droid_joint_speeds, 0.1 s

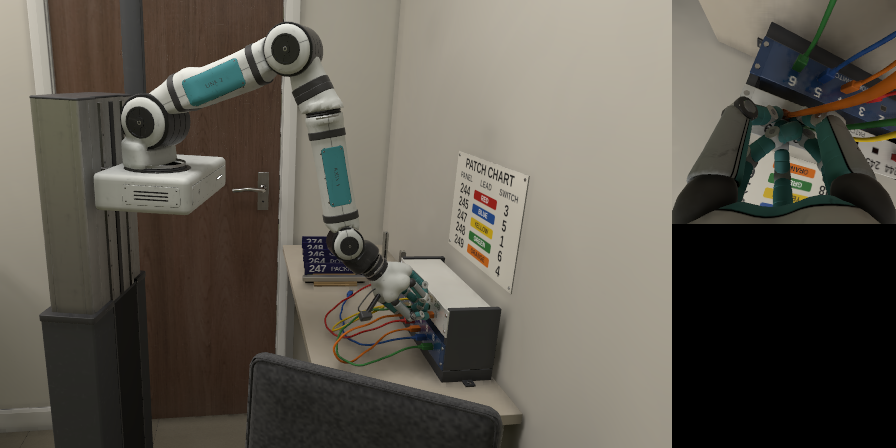R joints 12 57 110 -28 -39 -53, 686 -60 149, 76 14 -64, 15 91 38, 3, tips 0 -16 144, 13 5 142, 3 10 141, -2 -3 134, 13 1 122. Torso joints 868. Base. Camera 500 -1167 651, -2 96 -27, 100 4 5

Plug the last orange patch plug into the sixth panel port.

[0.00, 0.00, 0.00, 0.00, 0.00, 0.00, 0.94, 0.000, 0.000, 0.000, 0.000, 0.000, 0.000, -0.011, -0.003, 0.001, -0.006, 0.005, 0.024, -0.033, -0.008, 0.039, 0.000, 0.000, 0.000, 0.00]
